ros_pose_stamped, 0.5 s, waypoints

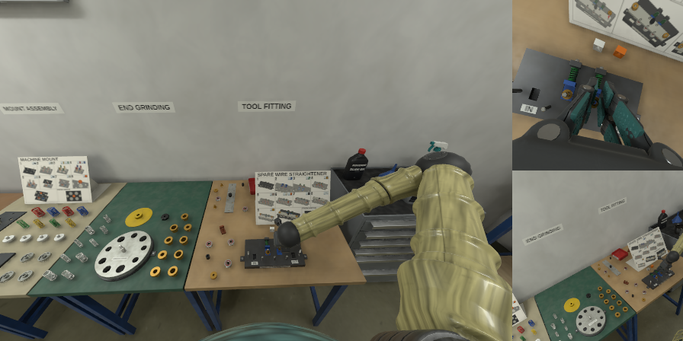R 532 -266 966, 41 -11 -90, -26 -97 0, 11. Base. Head -17 36. Camera 134 -27 1698, 78 -24 -58, -29 -96 0
pose: {position: {x: 0.5318, y: -0.2660, z: 0.9658}, orientation: {x: 0.967, y: -0.128, z: 0.218, w: 0.030}}
gripper: {position: 0.0114}
base: {forward: 0.0000, left: 0.0000, turn_left: 0.000}
head: {pan: -0.299, tilt: 0.621}

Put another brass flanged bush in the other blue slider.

pose: {position: {x: 0.5303, y: -0.2646, z: 0.9593}, orientation: {x: 0.966, y: -0.127, z: 0.222, w: 0.030}}
gripper: {position: 0.0001}
base: {forward: -0.0001, left: 0.0000, turn_left: 0.000}
head: {pan: -0.296, tilt: 0.621}
